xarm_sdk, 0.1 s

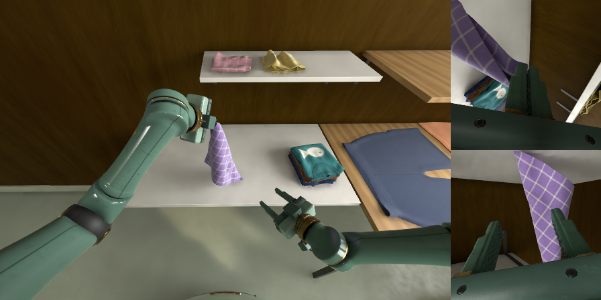R 396 -148 905, 79 48 -38, -58 79 -20, 57. L 543 43 1103, 69 -32 -65, 62 -20 76, 2. Base. Head 0 48. Camera 123 0 1444, 67 0 -74, 0 -100 0
right.set_servo_cartesian([395.9, -148.5, 905.3, -152.0, 64.6, -118.0])
right.set_gripper_position(442)
left.set_servo_cartesian([542.6, 42.7, 1103.0, 130.4, 3.3, 68.0])
left.set_gripper_position(16)
base.move(0.0, 0.0, 0.0)
head.move(0.1, 47.9)

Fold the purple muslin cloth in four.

right.set_servo_cartesian([402.6, -142.1, 919.7, -170.4, 67.9, -134.9])
right.set_gripper_position(465)
left.set_servo_cartesian([546.2, 41.6, 1126.8, 131.5, 3.2, 67.1])
left.set_gripper_position(34)
base.move(-0.1, 0.0, 0.0)
